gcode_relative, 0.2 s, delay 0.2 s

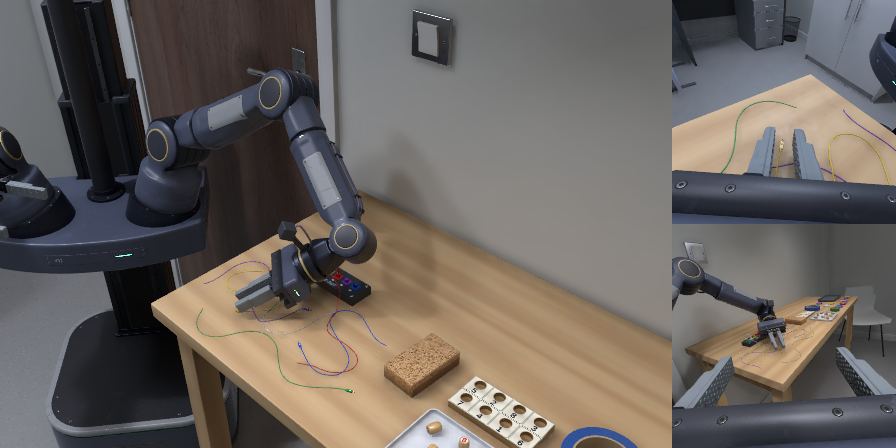R 400 -33 189, 32 94 -7, 95 -33 -1, 110. L 491 329 26, 0 -88 -47, -100 1 -1, 19. Camera 1488 410 840, -83 7 -56, 11 99 -3

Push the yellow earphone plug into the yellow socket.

T1 G91 G1 X0.4 Y0.1 Z-0.1
T2 G91 G1 X1.3 Y-0.6 Z-5.9 A0.4 B0.2 C-5.2 S12.7
